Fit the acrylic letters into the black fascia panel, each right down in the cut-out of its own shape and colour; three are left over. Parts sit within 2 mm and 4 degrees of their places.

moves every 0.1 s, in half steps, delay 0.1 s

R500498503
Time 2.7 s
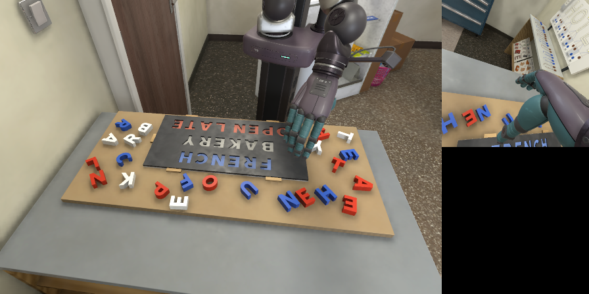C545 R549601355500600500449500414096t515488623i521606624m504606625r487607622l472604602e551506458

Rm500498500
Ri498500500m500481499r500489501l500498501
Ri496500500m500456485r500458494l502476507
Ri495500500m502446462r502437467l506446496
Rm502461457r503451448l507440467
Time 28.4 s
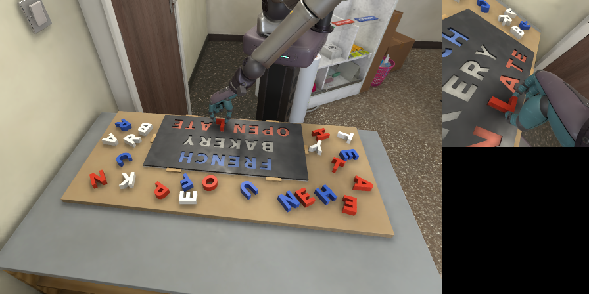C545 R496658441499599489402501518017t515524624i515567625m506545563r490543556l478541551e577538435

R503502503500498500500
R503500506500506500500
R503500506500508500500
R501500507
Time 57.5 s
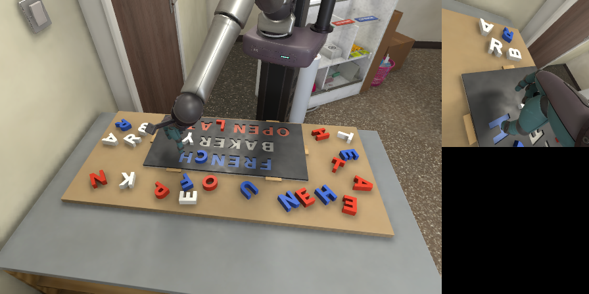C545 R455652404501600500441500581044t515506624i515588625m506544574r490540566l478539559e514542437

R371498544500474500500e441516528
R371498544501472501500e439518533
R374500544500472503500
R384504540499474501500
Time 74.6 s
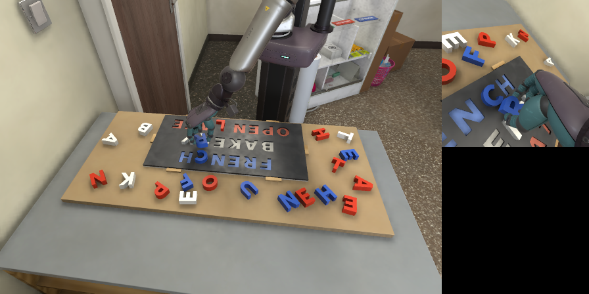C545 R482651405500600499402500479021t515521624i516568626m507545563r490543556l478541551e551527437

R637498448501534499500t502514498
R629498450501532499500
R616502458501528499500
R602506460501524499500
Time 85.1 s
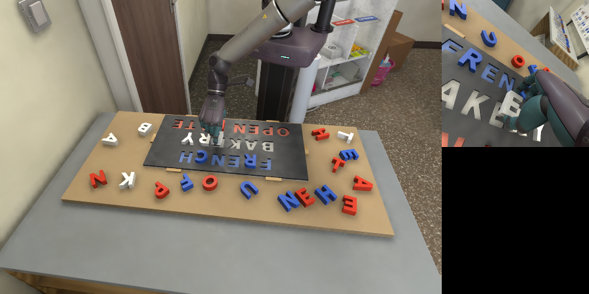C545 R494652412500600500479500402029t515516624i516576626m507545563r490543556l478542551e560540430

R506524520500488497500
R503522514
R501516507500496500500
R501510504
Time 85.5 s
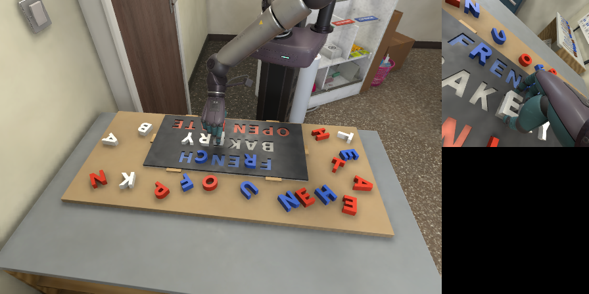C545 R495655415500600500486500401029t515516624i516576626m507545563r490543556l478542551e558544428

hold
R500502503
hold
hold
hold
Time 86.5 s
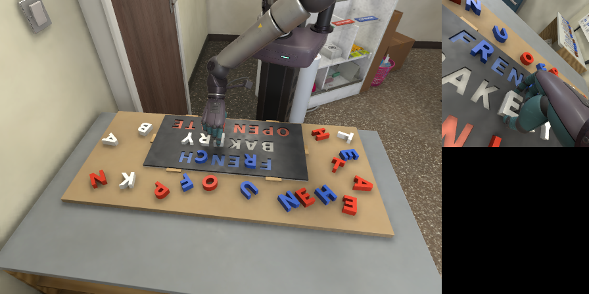C545 R495657415500600500486500401029t515516624i516576626m507545563r490543556l478542551e557546427

R500512503
hold
hold
hold
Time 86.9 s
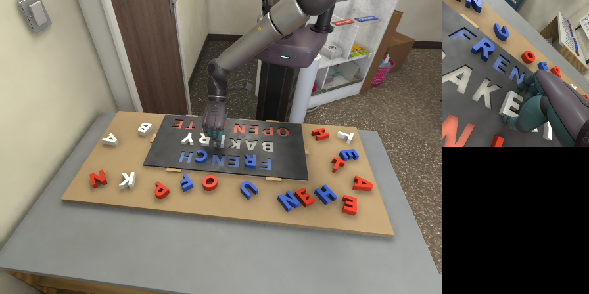C545 R495659415500600500486500401029t515516624i516576626m507545563r490543556l478542551e557547426

hold
Rt501507499i500493499
Rt500499500i500499500
R500496503t500498500i500502500
R500494503t500496500i501504500
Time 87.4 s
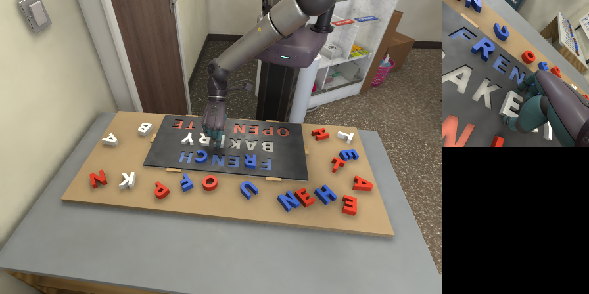C545 R495659415500600500486500401032t515515624i515577626m507545563r490543556l478542551e557547426

R500492503t500493500i500509500m500499503r500499502l500499502
R499488501t500494500m500499507r500497503l500499504
R499472501t500497500i499504500m500498507r500499505l500499503
R500456503m500500506r500499503l501498503
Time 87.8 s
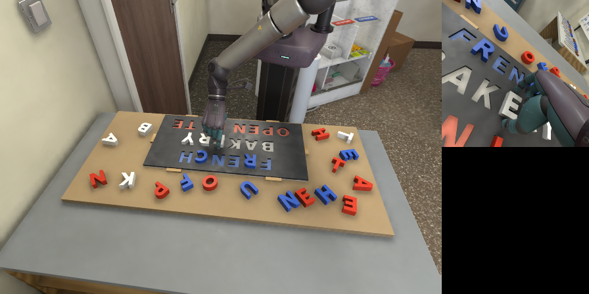C545 R495658415500600500486500401042t515508625i516585626m507544568r490541559l478540554e557546427

R500458503m500500504l501498503e511470514
Rm500500503r500500502l501499503
Rr500500502
Rr500500502l500500502
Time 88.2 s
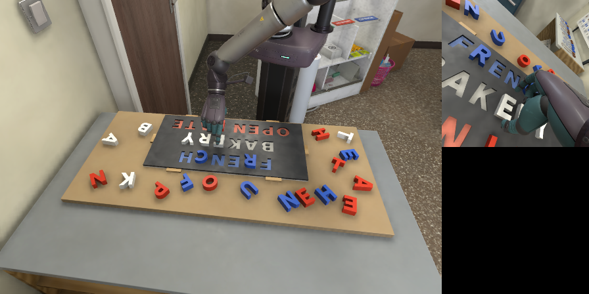C545 R495652415500600500486500401041t515508624i515585626m507543573r490541563l479539558e558542429

Rm500500501r500500502
Rr500500502
Rr500500502 B500499500
B502492500
B505478500
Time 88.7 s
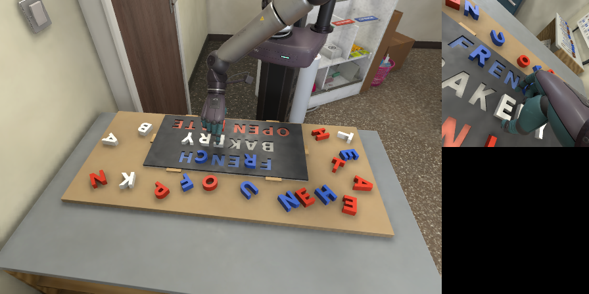C545 R495652415500600500486500401041t515508624i515585626m507543574r490541565l479539559e558542429

R496500504 B509462500
B511450500
B513444500
B512445500
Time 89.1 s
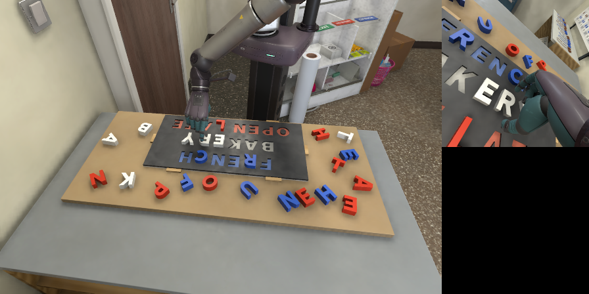C545 R475653421500600500486500401041t515508625i515585626m507543574r490541566l479539559e538542435

B511453500
B508465500
B505480500
hold
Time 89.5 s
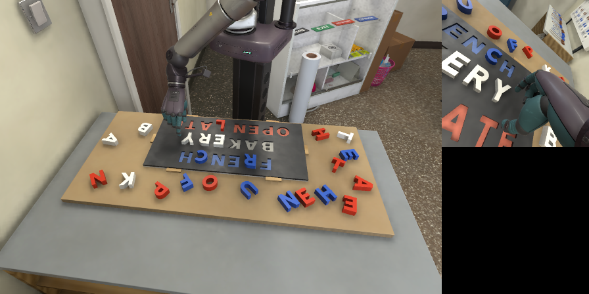C545 R459653426500600500486500401041t515508625i515585626m507543574r490541566l479539559e523542440

hold
hold
hold
hold
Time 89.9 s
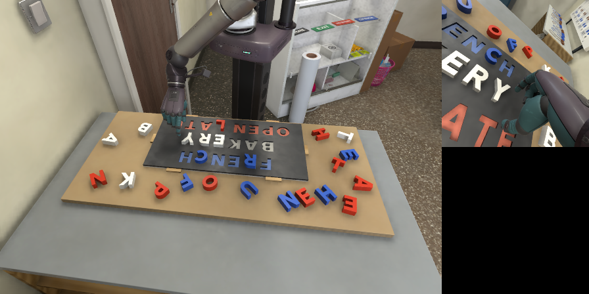C545 R461652426500600500486500401041t515508624i515585626m507543574r490541566l479539559e524542440

hold
hold
hold
R479496507500504500500t500499500i500502500
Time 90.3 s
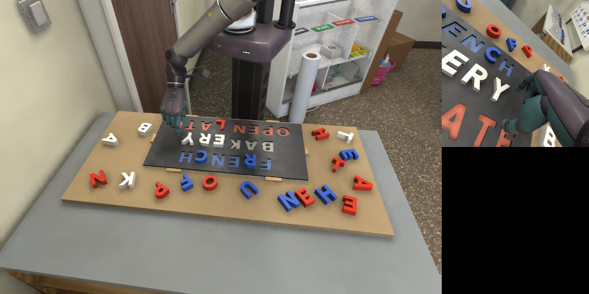C545 R460652426500600500486500401041t515508624i515585626m507543574r490541566l479539559e524542440

R456494513500508500500
R421494520500514500500
R395496528500520500500t500499500e424520492
R377498533500522500500e414526490
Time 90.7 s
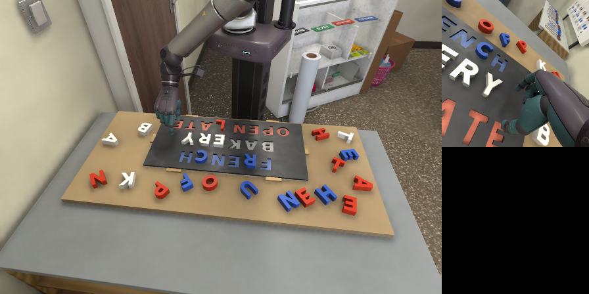C545 R453652428500600500481500402043t515507625i515587626m507543574r490541566l479539559e519542439

R373498534500524500500e409528494
R380504533500522500500e412532497
R393508528499520501500
R417514524499516501500
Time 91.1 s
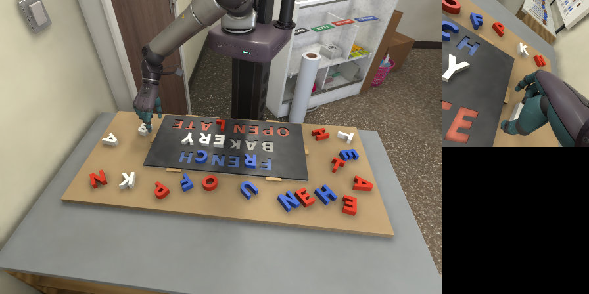C545 R434652432500600500469500405044t515507625i515587626m507543574r490541566l479539559e506546438

R438516517499512501500
R463512511
hold
R494502503500502500500
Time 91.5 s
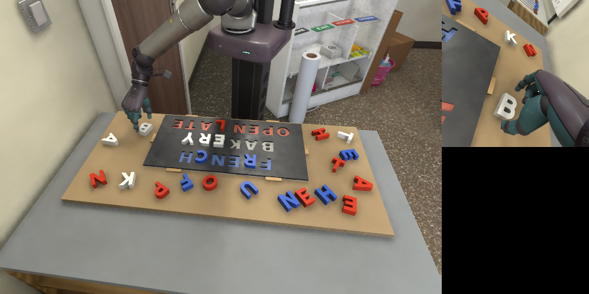C545 R424655435500600500463500407044t515507625i515587626m507543574r490541566l479539559e497550438

hold
hold
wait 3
R501508501t500504500i500497500
R501516501
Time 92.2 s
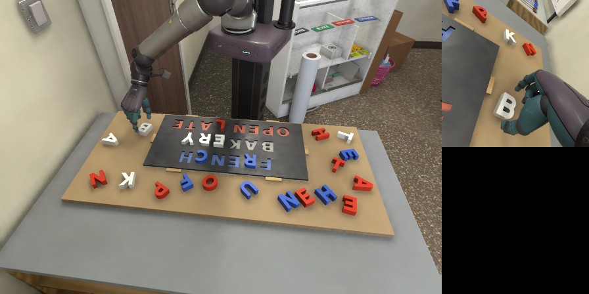C545 R424655435500600500463500407044t515507625i515587626m507543574r490541566l479539559e496550438

R501522501t500504500
R501522501t500504500i500497500
R501520501i500496500
R501518501t500503500
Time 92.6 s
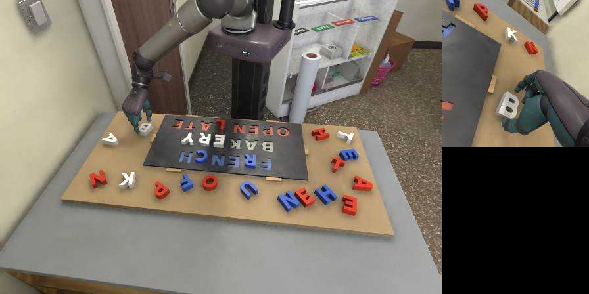C545 R424658435500600500463500407037t515511625i515584626m507543574r490541566l479539559e495552438

Rt500503500i500496500
R499506501t500503500i500495500
Rt500504500i500495500
Rt500499500i500497500
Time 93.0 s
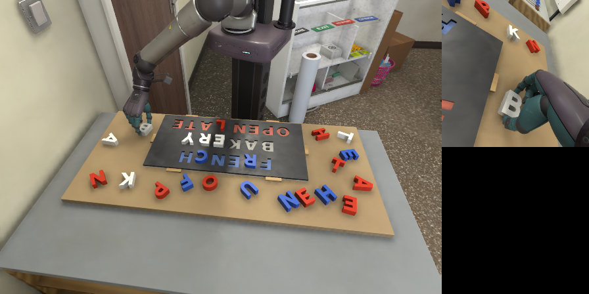C545 R424660434500600500463500407031t515515625i515579626m507543574r490541566l479539559e495554438

Rt500504499i500495499m500500499
Rt501510499i501490499m500500497r500500498l500501498
Rt501514498i502488498r500500497l501500497
R501500501m500500497l501501497
Rt500515498i501486498m500500497r500500497l501501497
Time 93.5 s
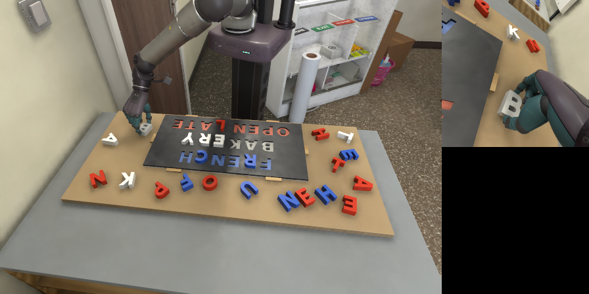C545 R424660434500600500463500407029t515516624i515576626m507543571r490541563l479539557e495554438

Rm500500497r500500497
Rt501514498m500500497l500500498
Rm500500497r500500497l500500498
hold
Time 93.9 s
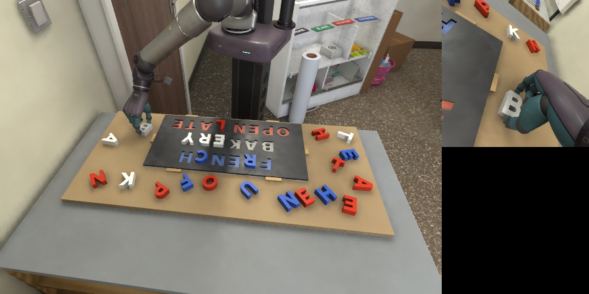C545 R424660434500600500463500407029t515516624i515576626m507543568r491541560l479540554e495554438

Rm500500497r499501497l500501498
hold
hold
R501478501m500501498r500501499l500501499e507492501
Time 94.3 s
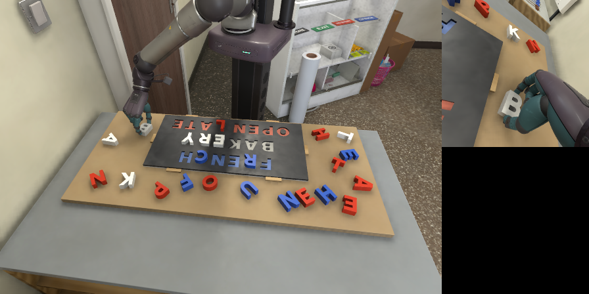C545 R424660434500600500463500407029t515516624i515576626m507543564r490541557l479541552e495554438

R504456501e518474504
R523446497500498500500
R545452492500496500500
R581466484500494500500
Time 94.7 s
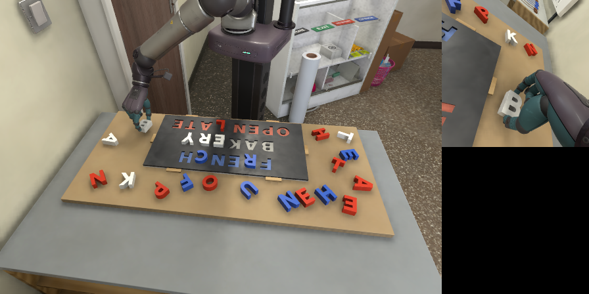C545 R427654434500600500463500407029t515516624i515576626m507544563r490542556l478542551e499549438

R606478479500494500500e592460501
R626486473500492500500e606464504
R634494473500492500500e613470508
R639496472500492500500e615470516
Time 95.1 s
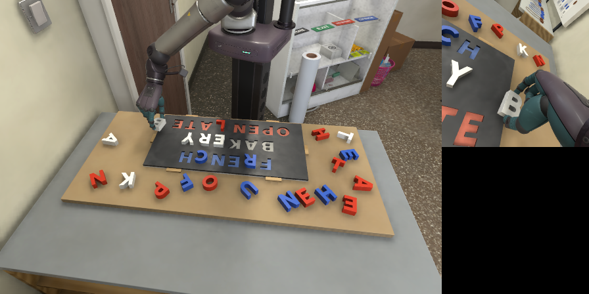C545 R442651430500600500466500406029t515516624i515576626m507544563r490542556l478542551e510544438

R637498473500492500500e615472521
R637498473500492500500e615470530
R637500473500492500500e610472537
R637500473499490499500e607470542
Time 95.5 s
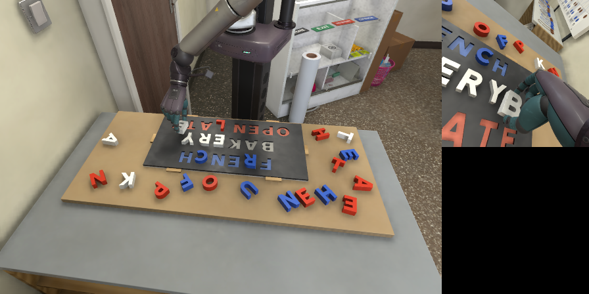C545 R463651425499600500470500404029t515516624i515576626m507544563r490542556l478542551e528539441

R637498473499490499500e606474549
R637498473500490497500e606472555
R637498473501492499500
R637498473500492500500
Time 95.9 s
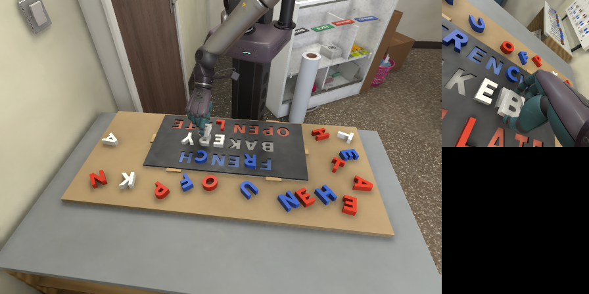C545 R485651421500600500476500403029t515516624i515576626m507544563r490542556l478542551e545535449

R637500473500492500500
R637500473500492500500e582480571
R636498472500492500500e576484571
R632498473500492500500
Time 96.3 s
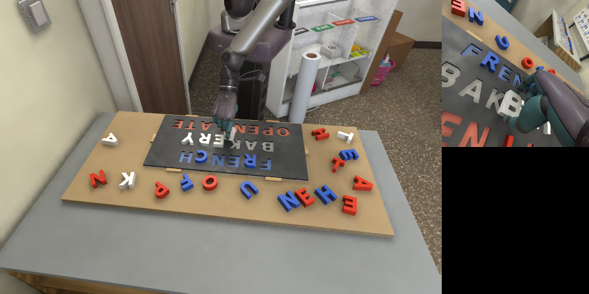C545 R507651416500600500480500402029t515516624i515576626m507544563r490542556l478542551e559531459

R626498473499492499500
R613502477499492499500
R598504482
R579510486500494500500
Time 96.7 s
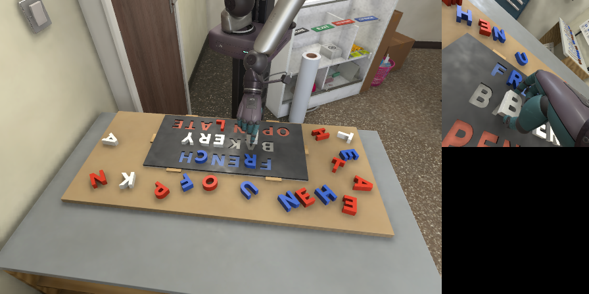C545 R526651412500600500484500401029t515516624i515576626m507544563r490542556l478542551e569529469

R562514489
R547520493e528522514
R533524496e528530508
R520522497
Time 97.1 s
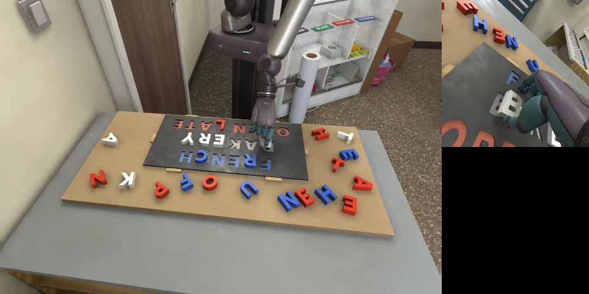C545 R536654410500600500486500401029t515516624i515576626m507544563r490542556l478542551e573530473

R510516499
hold
R501504501
hold
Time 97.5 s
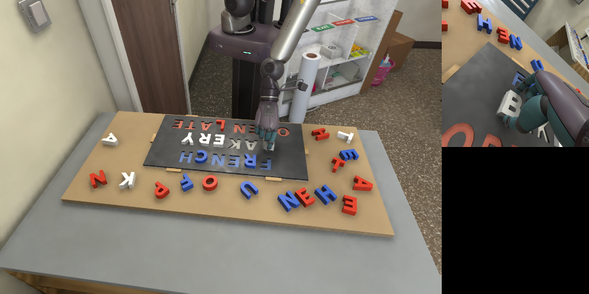C545 R538656409500600500486500401029t515516624i515576626m507544563r490542556l478542551e576534473

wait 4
R497498503
hold
R496496501
hold
hold
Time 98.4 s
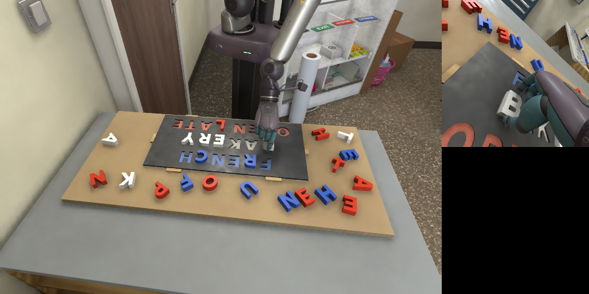C545 R538657409500600500486500401029t515516624i515576626m507544563r490542556l478542551e576534473

hold
hold
R500502503
R500506503
R500510503500498500500
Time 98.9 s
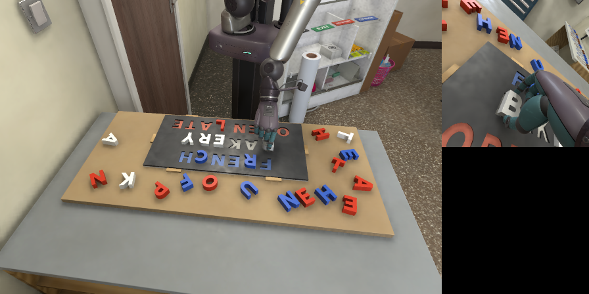C545 R538657409500600500486500401029t515516624i515576626m507544563r490542556l478542551e576534473

R500512503
R500512503
R500510503
R499508501
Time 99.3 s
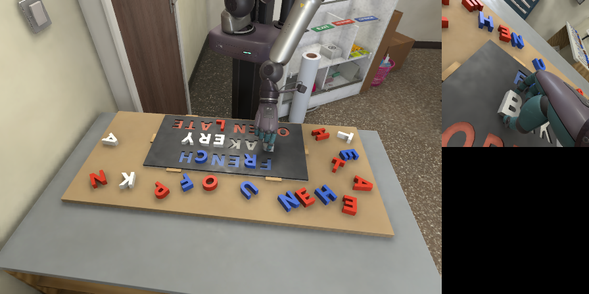C545 R538659409500600500487500401029t515516624i515576626m507544563r490542556l478542551e577536472

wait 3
R500500503t500507499i501493499
R500498503t499500500i500499500
Rt500498500i500502500
R499496501t500496500i500504500
R499494501t500490500i500511500m500499503r500499502l500499501
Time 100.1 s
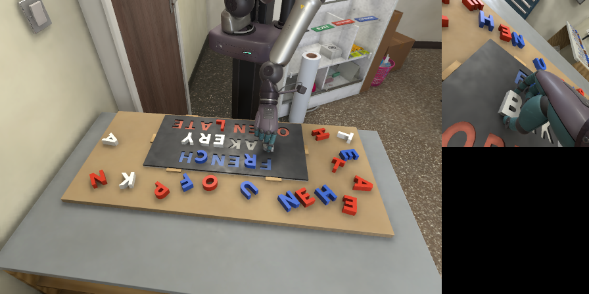C545 R538659409500600500487500401032t515514624i515578626m507544563r490542556l478542551e577537472

R499488501m500499506r500497503l500499503
R499476501t500495500i500505500m500499507r500499506l500499503
R500464500m500500506r500500504l501499506
R510460484500494500500t500501500m500500505r500499503
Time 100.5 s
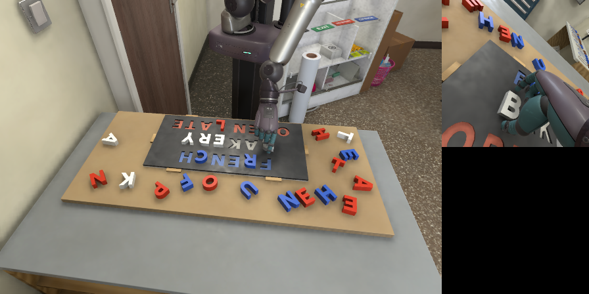C545 R538657409500600500487500401045t515506624i515588626m507543569r490540561l478540554e575533473

R523464463500488500500r500500502l501499504
R544476431500478500500m500500502r500500502e459476476
R558486405500470500500r500500502e451488456
R568494390500464500500r500500502
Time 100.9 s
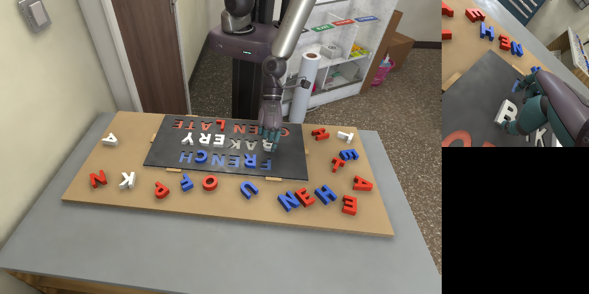C545 R541652404500600500492500400044t515506624i515587626m507543573r490540564l479539559e571529472

R572498383500460500500
R572498380499460499500
R571498381499460499500
R559496398499468499500
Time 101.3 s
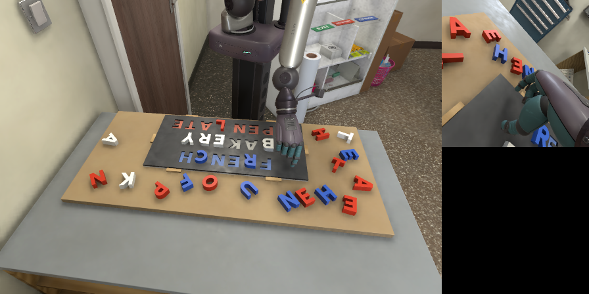C545 R554653384500600501515501401044t515506624i515587626m507543574r490540566l479539559e555528458

R548494418499474499500
R538494434497478500500
R535490439496480499500
R538490434496480499500
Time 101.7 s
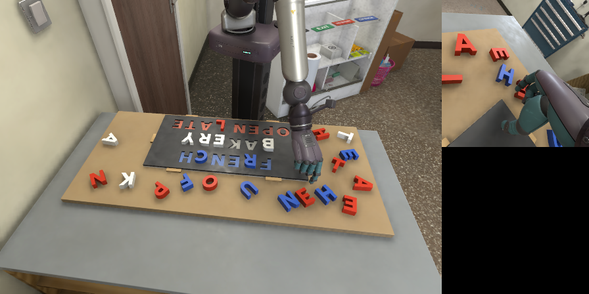C545 R561653372499600502529502404044t515506624i515587626m507543574r490540566l479539559e535530448

R545496426497478497500
R544506431500478497500
R535512442500480497500
R523512460
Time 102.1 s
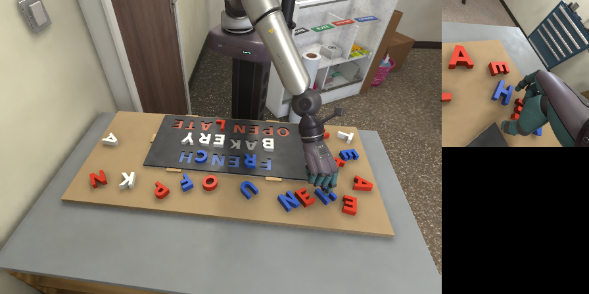C545 R569653360499600500541501409044t515506624i515587626m507543574r490540566l479539559e512547437

R511506480499492499500
R506502494
hold
hold
